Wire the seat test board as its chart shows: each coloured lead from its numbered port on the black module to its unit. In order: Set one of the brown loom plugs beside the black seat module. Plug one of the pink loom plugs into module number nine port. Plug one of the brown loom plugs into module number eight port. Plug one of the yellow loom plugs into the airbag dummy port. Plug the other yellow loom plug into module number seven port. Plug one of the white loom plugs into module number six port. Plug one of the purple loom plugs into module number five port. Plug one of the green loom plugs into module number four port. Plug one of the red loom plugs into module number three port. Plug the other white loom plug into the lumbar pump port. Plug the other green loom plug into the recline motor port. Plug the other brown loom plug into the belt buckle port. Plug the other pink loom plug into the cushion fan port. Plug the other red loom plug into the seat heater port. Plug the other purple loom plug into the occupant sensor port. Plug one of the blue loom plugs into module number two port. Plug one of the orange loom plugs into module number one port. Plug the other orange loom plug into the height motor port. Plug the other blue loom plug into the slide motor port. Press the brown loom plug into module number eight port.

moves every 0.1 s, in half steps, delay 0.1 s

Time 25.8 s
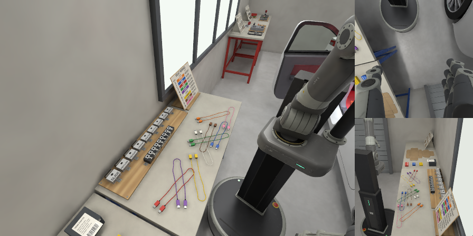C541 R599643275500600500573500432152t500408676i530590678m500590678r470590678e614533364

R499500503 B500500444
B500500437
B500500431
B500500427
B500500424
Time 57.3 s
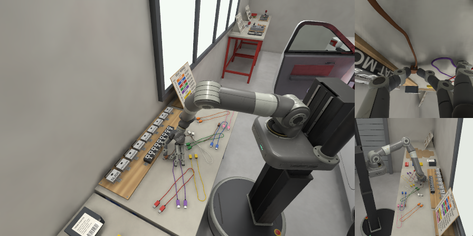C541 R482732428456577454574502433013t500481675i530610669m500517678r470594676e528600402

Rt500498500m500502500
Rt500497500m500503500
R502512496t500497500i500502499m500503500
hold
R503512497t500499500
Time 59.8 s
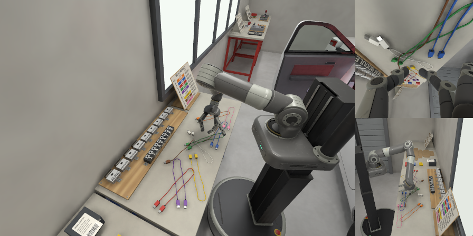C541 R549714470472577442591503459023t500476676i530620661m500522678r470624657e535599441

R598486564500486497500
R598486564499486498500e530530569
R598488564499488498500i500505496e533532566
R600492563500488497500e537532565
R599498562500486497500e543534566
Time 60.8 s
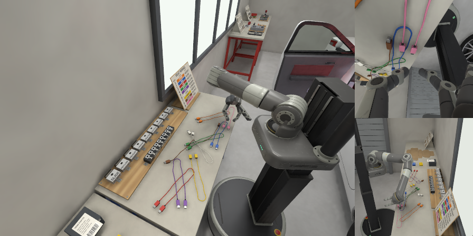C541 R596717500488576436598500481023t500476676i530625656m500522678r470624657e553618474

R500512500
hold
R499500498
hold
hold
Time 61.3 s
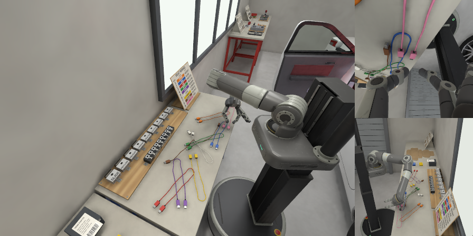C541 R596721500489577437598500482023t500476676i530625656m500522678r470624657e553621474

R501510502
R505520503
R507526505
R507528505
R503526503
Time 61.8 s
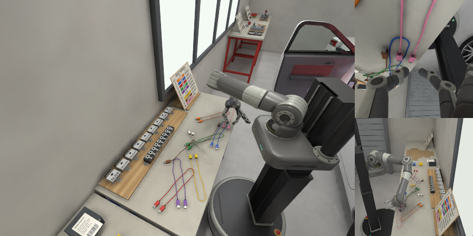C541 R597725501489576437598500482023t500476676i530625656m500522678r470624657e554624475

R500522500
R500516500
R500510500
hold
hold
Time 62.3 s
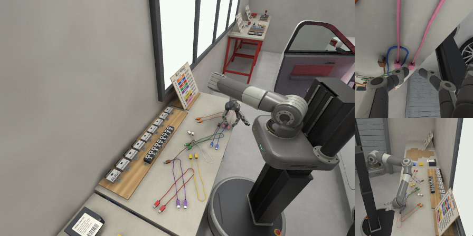C541 R598730501489576437598500482023t500476676i530625656m500522678r470624657e555627476

R503500497
R506500498
R510500497
R513500494
R515500493
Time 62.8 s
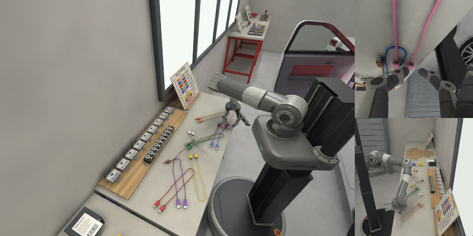C541 R599730501489577437598500482023t500476676i530625656m500522678r470624657e555628476

R515500493
R512500496
R507500497
hold
R500498500
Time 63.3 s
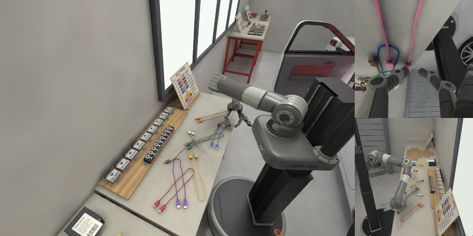C541 R602730499488577437598500482023t500476676i530625656m500522678r470624657e555628477

R497490503
R493480503
R483474501e488486489
R477474500
R484484500
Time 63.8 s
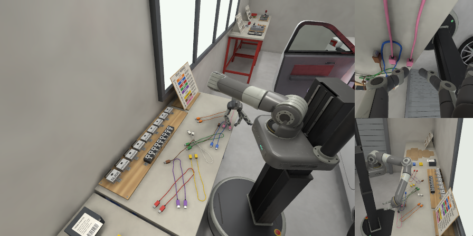C541 R601727500489577437598500482023t500476676i530625656m500522678r470624657e554626476

hold
hold
hold
hold
R500514500500494500500
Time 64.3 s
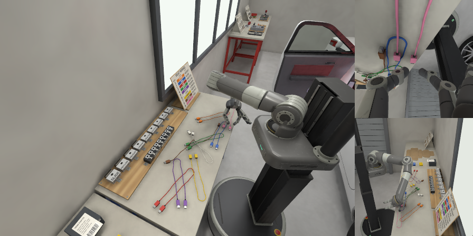C541 R599725500489577437598500482023t500476676i530625656m500522678r470624657e553624475

R501530502500488500500
R501540502500488500500
R498540501500492500500
R500526500
hold
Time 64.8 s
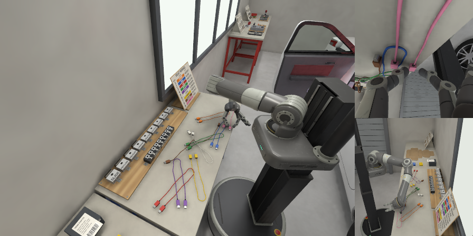C541 R599732500494576436599500490023t500476676i530625656m500522678r470624657e553631474

hold
hold
Rt500504500m500495500
Rt500505500m500494500
hold
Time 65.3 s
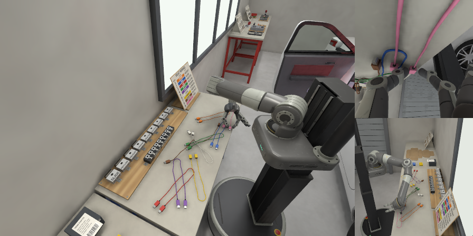C541 R599733500494576436600500490021t500476676i530625656m500520678r470624657e553631474

Rt500505500m500494500
Rt500502499m500496498
Rt500507497i500496503m500489495r500496503
Rt500512495i500493506m500482492r500493506
Rt500514495i500493506m500481492r500493506
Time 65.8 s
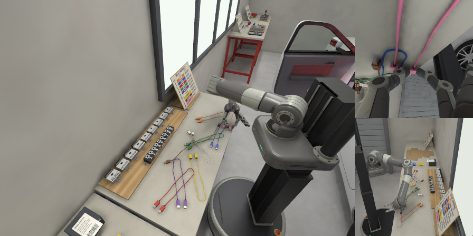C541 R599733500494576436600500490014t500479676i530623658m500515677r470622659e553631474

Rt500514495i500492506r500492506
Ri500492506r500492506
Ri500492506r500492506
Rt500513495i500492505r500492505
Ri500492505r500492505
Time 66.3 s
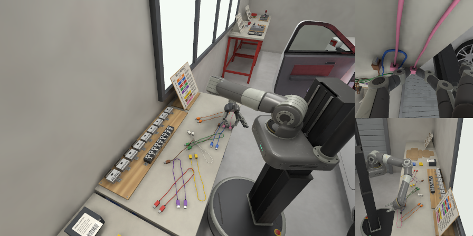C541 R599733500494576436600500490012t500479676i530612667m500515677r470611668e553631474

R500498500i500492505r500493504
R500476500i500492505r500492504
R496448501504498502500t500511496i500492504m500485494
R476420512518488509500t500507497m500491497r500494503
R453400525531476516500t500506498m500493498r500494503e445430432
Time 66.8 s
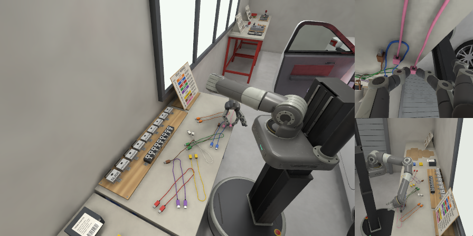C541 R598728500493577437600501491013t500479676i530601674m500515677r470600674e552627473

R431404535538470518500i500496501m500492497e444434422
R416418542539470520500t500508497m500489496r500497501e451442421
R401432539540470521500t500510497m500487495
R391450524540470521500t500511496m500485494
R383466505540470521500t500512495m500483493
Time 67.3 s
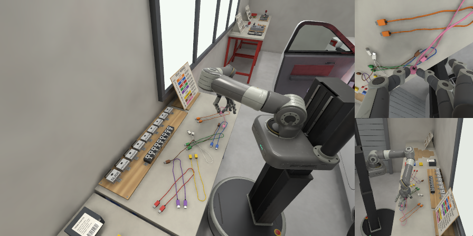C541 R575703511490595470595518524013t500479676i530594676m500516678r470594676e538610452

R377480489540470521500t500513495m500481492e457494378
R376488480540470521500e464508372
R377494476540470521500e472514373
R378496473540470521500e482520376
R378498473542470523500e490528379
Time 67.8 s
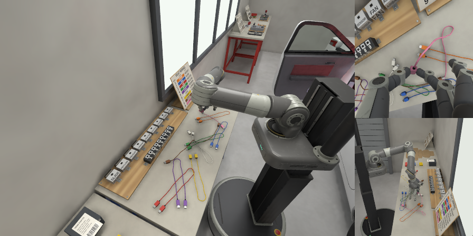C541 R540698508475597503579519558012t500480675i530594676m500515678r470594676e527609419

R380506466542470523500e497542379
R382514456542470523500
R388522447542470523500
R393526440540470524500
R394530439540470524500
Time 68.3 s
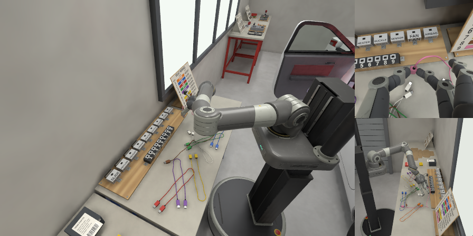C541 R507701497451583528554504584012t500480675i530594676m500515678r470594676e528620385

R397534442539472523500e543604401
R409540455529480517500e540596432
R429544470520488512500e533578461
R456542490e523568484
R478534502503498503500e517562499
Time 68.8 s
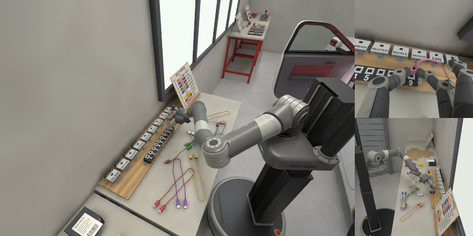C541 R483709485434566537538487592012t500480675i530594676m500515678r470594676e537643364

R493520503e509538505
Rt500509497m500486495r500499500e504514502
Rt500505498i500500501m500491497
hold
R501500502t500506498r500501500
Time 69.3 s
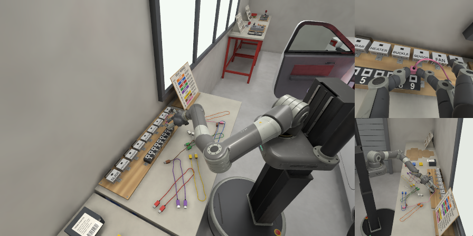C541 R480713485433564537537486592013t500479676i530595676m500516678r470593676e540652364

hold
hold
hold
R507504502e506516501
R514506504501500502500e512528498
R518506506503500503500
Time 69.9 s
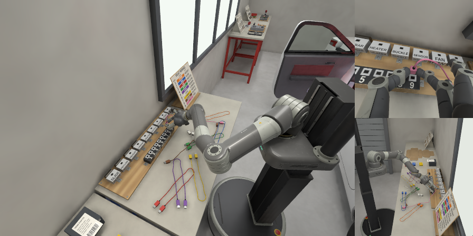C541 R481714486433565537537486592013t500479676i530594677m500516678r470595676e540653364

R517508505503500503500
R508512501
R502512499
R500512500
R500510500
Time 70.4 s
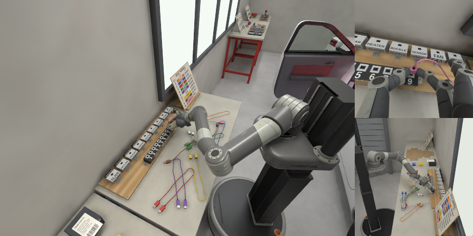C541 R484717487432563538538485591013t500479676i530594677m500516678r470595676e542658363

R500508500
R500508500
R500510500e497496503
R500510500e493488503
Rt500507498i500500499m500490496
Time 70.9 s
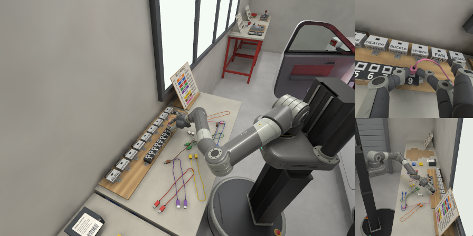C541 R484719487432563538538486592013t500479676i530594677m500516678r470595676e542658364

Rt500508497m500488495
Rt500510497m500486495
Rt500511496m500484493
Rt500512496i500501500m500482493
Rt500513495m500480491
R501504502t500516494i500501500m500477489r500501500
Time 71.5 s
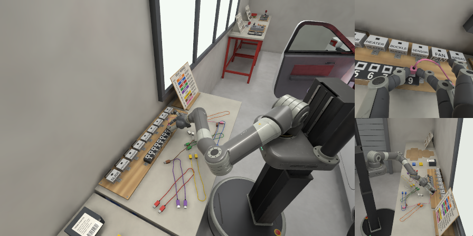C541 R484719487432563538538486592013t500479676i530595676m500515677r470595676e541657364

R501510502t500522490i500501500m500468483
R498516501t500523490m500467482
R497520503i500499500m500467482r500499500
R498522504
R498526504e498504507
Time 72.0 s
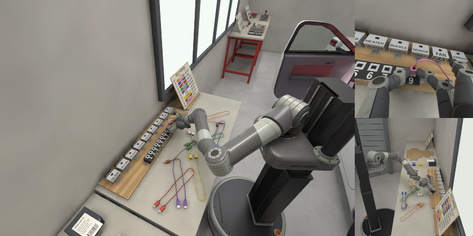C541 R484721487431562538538486591011t500480675i530595676m500515677r470595676e542658364

R498528504e493496508
Re495496507
hold
hold
hold
R500510503e503510500
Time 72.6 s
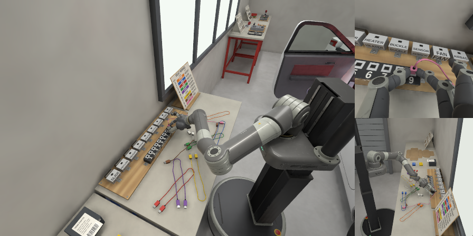C541 R484722487431562538538486591011t500480675i530594676m500515677r470595676e541657365

R500500500m500467483e506512498
R500500500t500517494i500508496m500475489r500508496e506510498
Rt500506498i500517491m500492497r500520489
Rt500498501i500522487m500504501r500522487
Rt500498501i500518489m500506501r500520487
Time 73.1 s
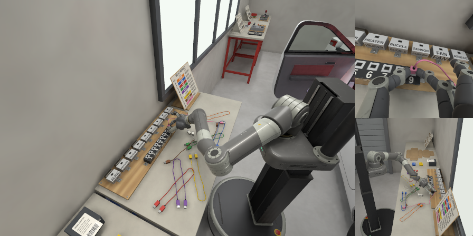C541 R484722486432563538538486592012t500480675i530601673m500515677r470602673e542658364

R498502501t500498501i500513490m500506501r500514489
R500500500t500498500i500510492
R507492497m500501500
R517484492t500497500m500501500
R527474486t500498500e512500480
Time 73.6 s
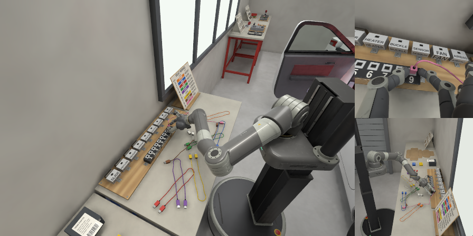C541 R484721486432563538538485591021t500477676i530624658m500521678r470624658e542658363

R535462479t500499500e514496473
R542442479e511486473
R545426479496502501500e508480475
R537430475478510505500e487444487
R524446470461520509500
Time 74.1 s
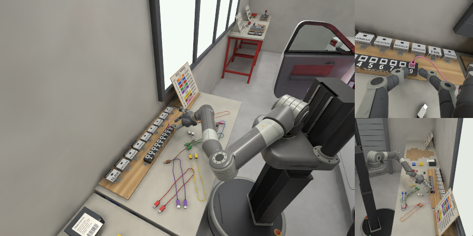C541 R495708481432563538539487591023t500475676i530625657m500522678r470625657e545655356

R511464463451524509500
R503478456448526509500
R495490450449528507500
R491500448450530505500
R487504449450530505500
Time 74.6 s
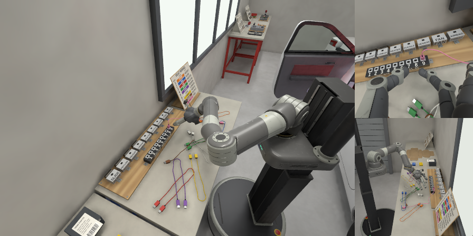C541 R498699469433570525558528576023t500475676i530625657m500522678r470625657e539626356

R487506452451528503500
R487508452452528501500
R485508450450530499500
R485508450452530498500
R485508450453530497500
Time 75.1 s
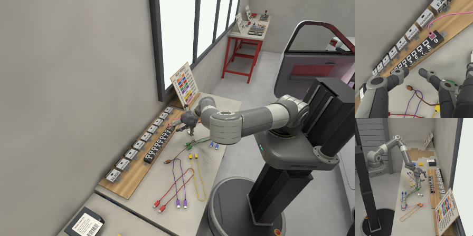C541 R495701456436576510572556540023t500475676i530625657m500522678r470625657e539603361

R485508450452532495500
R485508450452532492500e505448529
R485508450452530492500e504454530
R488510450454532491500
R487510452454532488500
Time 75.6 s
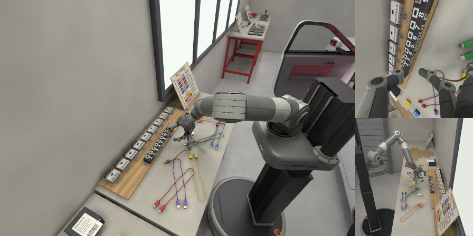C541 R490704440440579492579559482023t500475676i530625657m500522678r470625657e541588369

R487510452454532488500
R487514452456530487500
R486518454456530484500
R489526460455532482500
R491534466456530481500e481508549
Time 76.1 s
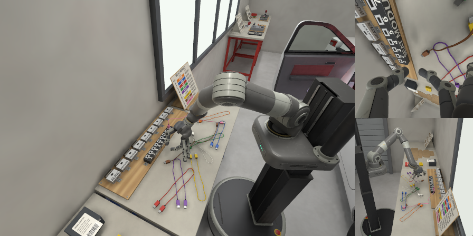C541 R486708426444579475571531437023t500475676i530625657m500522678r470625657e541579380

R494542479463526483500e477522547
R499546493472520487500e475530549
R501542502484510493500e478532533
R501532502
R502518499500500500500
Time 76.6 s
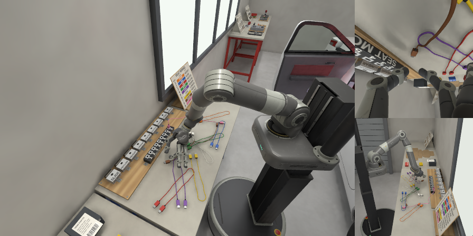C541 R485719421447577463557500418023t500475676i530625657m500522678r470625657e535584392

hold
hold
hold
hold
R500512500500502500500
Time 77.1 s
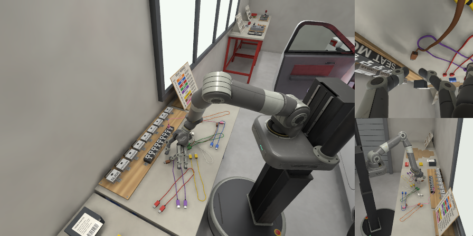C541 R485721421447577463557500418023t500475676i530625657m500522678r470625657e534586392

R502526499500504500500
R500534497500506500500
R500536497500508500500
R502536499
R500530500500502500500
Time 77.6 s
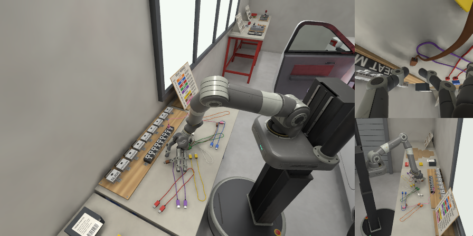C541 R485728421446577466553500415023t500475676i530625657m500522678r470625657e532591392

R500522500
R500514500
hold
hold
hold
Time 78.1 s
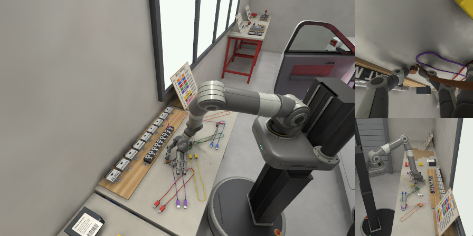C541 R485733420446577466553500415023t500475676i530625657m500522678r470625657e531595394

Rt500505500m500495500
Rt500506500m500494500
hold
Rt500506500m500494500
Rt500506498i500498502m500491497r500498502
Rt500511496i500493506m500483493r500493506
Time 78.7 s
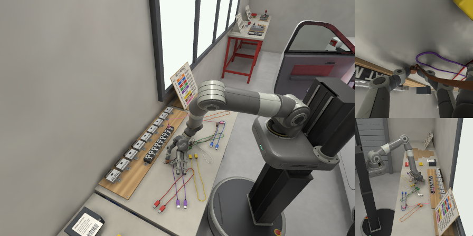C541 R485733421446577466553499415015t500480677i530625656m500518679r470625657e531595393

Rt500516493m500476489
R500502500i500493506r500492506
Ri500493506r500492506
Rt500515494i500492506r500492506
Rr500492505
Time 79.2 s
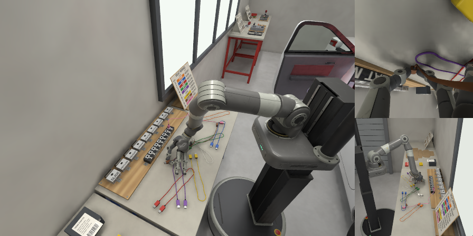C541 R485733420446577466553499415012t500481676i530623659m500516678r470616664e531595394

R498498501i500492506r500492505
R498478501i500492506r500492505
R497456503501504502500i500492506r500492505e514464486
R500448503492522496500t500513495i500492505m500480492r500492505e520450489
R502454506483540488500t500509497i500492505m500486495r500494503
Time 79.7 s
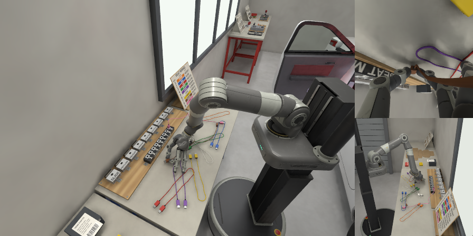C541 R485728421446577466552499414012t500481676i530614665m500516678r470604672e532591392

R503462510479548486500t500508497i500492505m500487495
R504468515479550486500t500510497i500492505m500485495
R505472516477550485500t500511496i500492505m500483494r500498501
R507474518477550488500t500513495i500492504m500481492r500497501
R506474521477550490500t500514494i500492504m500479491e521462516
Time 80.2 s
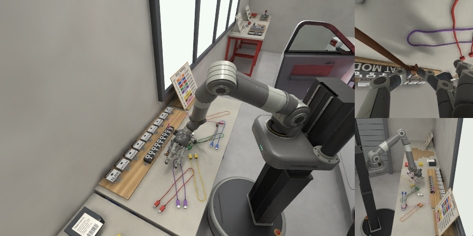C541 R486718424443578476508477403013t500481676i530603672m500517679r470597675e538577395

R508476522477550490500t500515494i500494503m500477490e521466514
R506476523477550490500
R506476523477550493500
R507478525476550496500
R507480525476550496500
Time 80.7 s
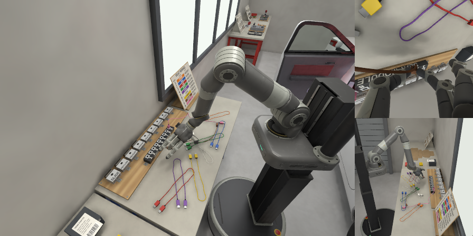C541 R488711430440579488460457419012t500481676i530595676m500516678r470594676e545566401

R507480525475550497500
R506480526476550499500
R504482527474550500500e517480517
R501484527474548503500
R501486530474548503500
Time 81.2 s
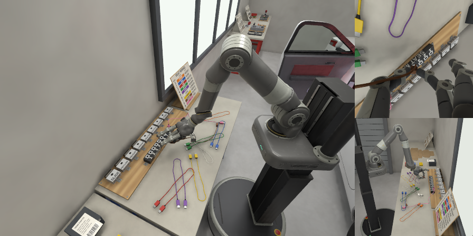C541 R490706437438578498430444455012t500481676i530595676m500516678r470594676e550559407

R501490530474550503500
R498490532474550506500
R497492531475548507500
R495496532474548509500
R495498532473548511500
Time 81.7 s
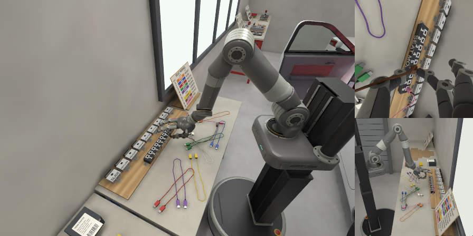C541 R490703446436577508424436508012t500481676i530595676m500516678r470594676e553556414

R492500532473548511500
R491502530473548511500
R491504530473546514500
R491504530474546516500e493512516
R488504530473546517500e491514515
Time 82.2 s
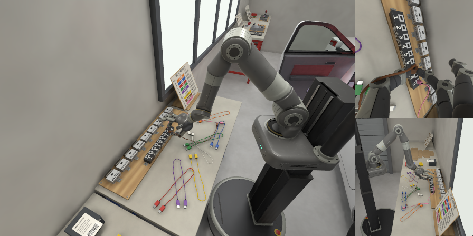C541 R487703456434573520450438561012t500481676i530595676m500516678r470594676e553558422

R487506528473546517500e493514523
R488508530472544520500e493516529
R490506532472544520500e493516529
R491506530472544520500e495516529
R489508527472544523500
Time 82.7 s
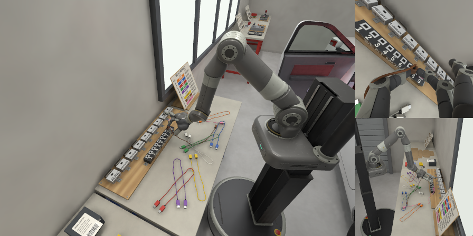C541 R484705465433568531494454589012t500481676i530595676m500516678r470594676e551562428

R487510529472542525500
R487510531473540524500
R482518535479530519500
R479528535487518513500
R479530525494510505500t500513495m500481492
